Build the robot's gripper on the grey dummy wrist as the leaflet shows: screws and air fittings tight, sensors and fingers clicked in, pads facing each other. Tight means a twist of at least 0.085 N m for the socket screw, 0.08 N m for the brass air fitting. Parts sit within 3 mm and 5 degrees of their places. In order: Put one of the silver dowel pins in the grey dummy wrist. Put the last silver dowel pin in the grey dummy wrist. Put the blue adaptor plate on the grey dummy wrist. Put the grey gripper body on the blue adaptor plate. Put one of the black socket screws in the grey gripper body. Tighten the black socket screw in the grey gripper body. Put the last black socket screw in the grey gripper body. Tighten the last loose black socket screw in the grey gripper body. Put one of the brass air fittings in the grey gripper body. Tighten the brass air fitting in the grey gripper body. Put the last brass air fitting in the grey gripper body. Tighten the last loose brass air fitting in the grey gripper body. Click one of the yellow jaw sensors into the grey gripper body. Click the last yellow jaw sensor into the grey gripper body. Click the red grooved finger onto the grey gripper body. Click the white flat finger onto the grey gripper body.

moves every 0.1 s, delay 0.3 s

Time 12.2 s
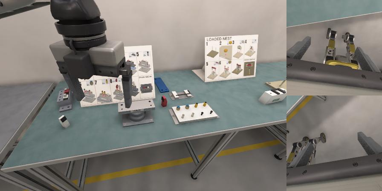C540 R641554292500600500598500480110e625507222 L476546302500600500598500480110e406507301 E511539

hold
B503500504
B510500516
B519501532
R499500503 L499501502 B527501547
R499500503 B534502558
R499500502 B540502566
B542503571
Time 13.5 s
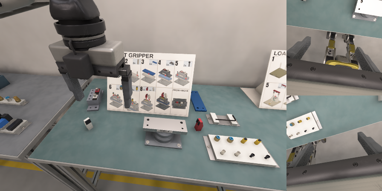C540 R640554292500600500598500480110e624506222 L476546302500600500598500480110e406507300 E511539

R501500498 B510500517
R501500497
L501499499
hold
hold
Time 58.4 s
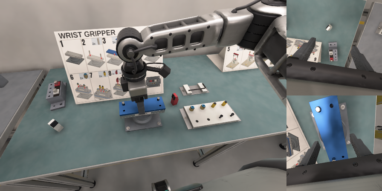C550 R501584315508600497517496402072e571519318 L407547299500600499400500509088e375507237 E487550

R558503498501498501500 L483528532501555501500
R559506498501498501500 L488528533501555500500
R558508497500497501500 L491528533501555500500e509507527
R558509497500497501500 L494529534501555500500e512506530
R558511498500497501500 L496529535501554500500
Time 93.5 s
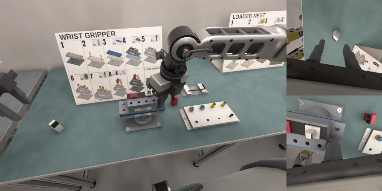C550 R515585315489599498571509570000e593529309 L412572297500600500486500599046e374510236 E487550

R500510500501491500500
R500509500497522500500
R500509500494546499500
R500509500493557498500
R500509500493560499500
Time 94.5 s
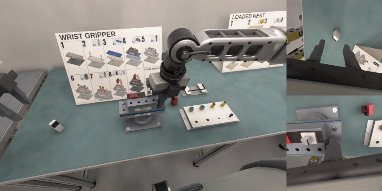C550 R515586315489599499599511510000e593529310 L412572298500600500486500599046e374510237 E487550

R500509499492560499500
R500509499492560499500
R500509499493560499500
R500509499493560499500e500503500
R500509499492560500500e501502499
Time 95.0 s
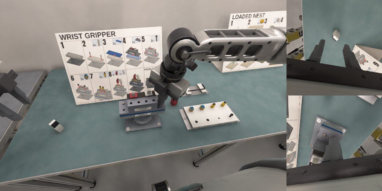C550 R515586315489599499554505416000e593530309 L412572298500600500486500599046e374510237 E487550

R500509499492560500500
R499509499493560499500
R499509499493560499500
R499509499492559499500
R499509499492559499500e498503501
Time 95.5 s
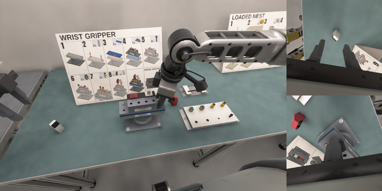C550 R515587315489599499442493419000e593531309 L412572298500600500486500599046e374510237 E487550

R499509499492560499500e498501501
R499509500493560499500
R499509500493560499500
R499509500493560499500
R499509500493560500500
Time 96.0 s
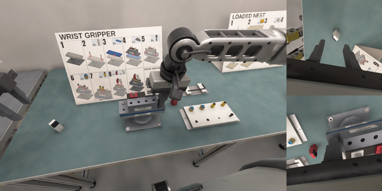C550 R515586315489599499402489514000e593531309 L412571298500600500486500599046e374510237 E487550

R499509500493560500500
R499509500493556499500e501504500
R499509500495536499500e498501501
hold
R500509500499503500500
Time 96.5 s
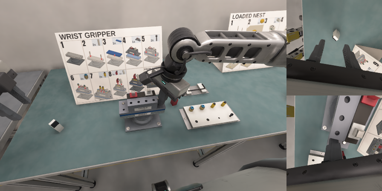C550 R515586315489599499456496589000e593532309 L412571298500600500486500599046e374510237 E487550

hold
R500508500
R499504500
R499499500499497500500
R499498500502477501500
R500498500505455501500
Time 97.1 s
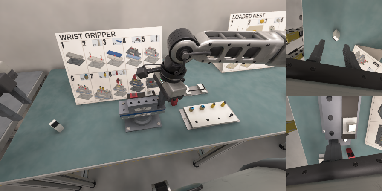C550 R515586315489599499466498594000e593532309 L412572297500600500486500599046e374510236 E487550

R500500500506444501500
R500500500506441501500
R500500500507441501500e500498500
R500500499507442501500
R500500500506442501500
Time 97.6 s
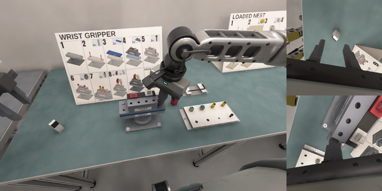C550 R515586315489599498410491544000e593532309 L412572298500600500486500599046e374510236 E487550

R500500500506441501500
R500501500506441501500e501498500
R500501500507441501500
R500500500507442502500
R500500500506442501500
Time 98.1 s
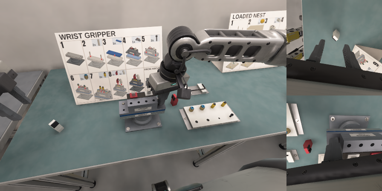C550 R515586314489599498420490440000e593531309 L412571298500600500486500599046e374510236 E487550

R500500500506441501500e501498500
R500500500506441501500
R500500500507442501500
R500500500507442501500
R500500500506441501500e501498500
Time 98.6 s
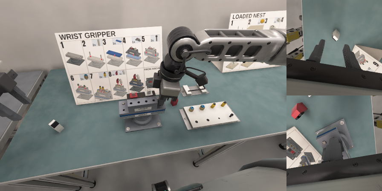C550 R515586315489599498516500401000e593531309 L412572298500600500486500599046e374510236 E487550

R500500500506441501500
R500500500506442501500
R500501500507442501500
R500501500507441501500e501496500
R500500500506441501500
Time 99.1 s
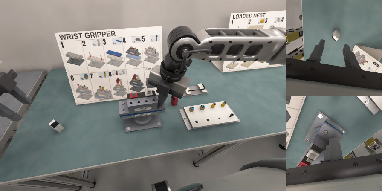C550 R515586315489599498597511479000e593531309 L412571297500600500486500599046e374510236 E487550

R500499500506441501500
R500500500507441501500
R500500500507442501500
R500501500506446501500
R500506500504465500500
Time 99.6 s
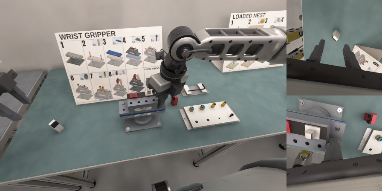C550 R515586314489599498571509570000e593530309 L412571298500600500486500599046e374510236 E487550

R500510501501491500500
R500509500497522499500e501502500
R500509500494546499500e501501500
R500509500493558499500
R500509500493560499500
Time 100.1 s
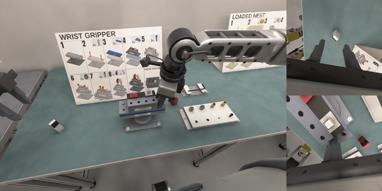C550 R515587315489599499539506592000e593531309 L412572298500600500486500599046e374510237 E487550

R500509500493560499500
R500509500492560499500
R500509499492560499500e500503500
R500509499493560499500e500502500
R500509499493560499500e499504500
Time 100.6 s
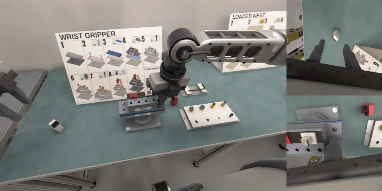C550 R515586315489599499599511510000e593532309 L412571298500600500486500599046e374510237 E487550

R500509499492560499500e500504500
R500509499492560499500
R500509499492559499500
R500509499493559499500
R499509499493560499500
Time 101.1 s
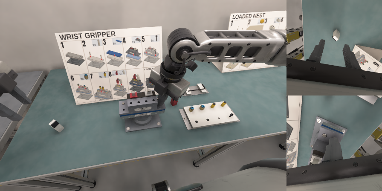C550 R515586315489599499554505416000e593531309 L412572298500600500486500599046e374510237 E487550

R499509499493560499500
R499509499492560500500e501505499
R499509499493560500500e501504499
R499509499493560499500e500504500
R499509499492560499500e500504500
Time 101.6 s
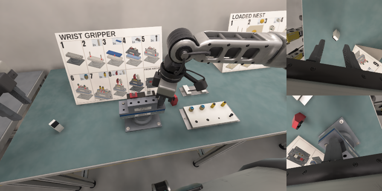C550 R515587315489599499451494413000e593533309 L412571298500600500486500599046e374510237 E487550

R499509499492560499500
R498509500493560499500
R498509500493560499500
R499509500493560500500
R499509500493560500500e500504499
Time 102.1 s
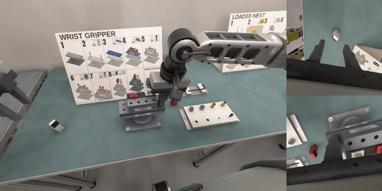C550 R515587315489599499401489504000e593534309 L412571298500600500486500599046e374510237 E487550

R499509500493560499500e500503500
R499510500493556499500e500505500
R499510499495535500500
R499510498497514500500
hold
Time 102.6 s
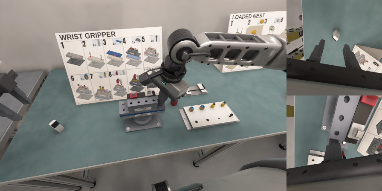C550 R515587315489599500456495590000e593535309 L412572298500600500486500599046e374510237 E487550

hold
R499504498
R499499499499497500500
R499498499501478500500
R499499499504457501500
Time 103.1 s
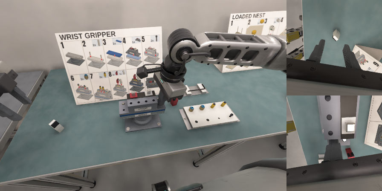C550 R515587315489599499467497594000e593535309 L412572298500600500486500599046e374510236 E487550

R500500500506447501500
R500500500506445501500
R500500500506444501500e502495500
R500500500506444501500
R501500500506444501500
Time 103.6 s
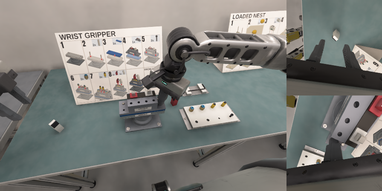C550 R515586315489599498413491548000e592535309 L412571298500600500486500599046e374510236 E487550

R500500500506444501500
R500500500506445501500
R500501500506445501500
R500501500506444501500
R500500500506444501500e502496500
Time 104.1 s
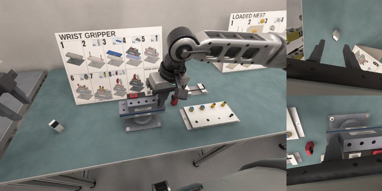C550 R515586315489599498415490448000e592534309 L412572298500600500486500599046e374510236 E487550

R500500500506445502500
R500500500506445501500
R500500500506444501500
R500500500506444501500
R500500500506445501500e501497500
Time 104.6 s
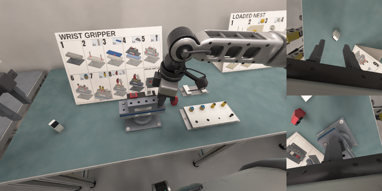C550 R515586315489599498501498400000e593533309 L412571297500600500486500599046e374510236 E487550

R500500500506445501500
R500500500506445501500
R500501500506444501500
R500501500506444501500
R500500500506445501500e500498500
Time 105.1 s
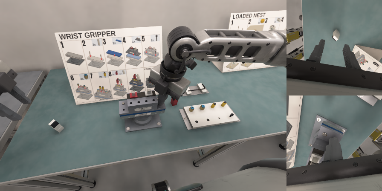C550 R515586315489599498586509449000e593532309 L412571298500600500486500599046e374510236 E487550

R500500500506445501500
R500501500506448501500
R500506500504467501500
R500509500501492500500
R500510500497521499500
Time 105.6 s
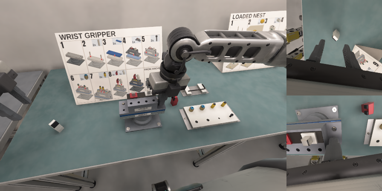C550 R515586315489599498588511547000e593532309 L412572298500600500486500599046e374510236 E487550

R501510500494543499500e499502500
R501510500493553499500
R500510499493555499500
R500510498493556499500
R500510498492556499500
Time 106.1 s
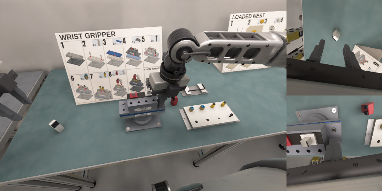C550 R515587315488599499599512509000e593532309 L412572298500600500486500599046e374510237 E487550

R499510497492556499500
R499510497493552499500e500504500
R498510496495534500500e500503500
R498510496
hold
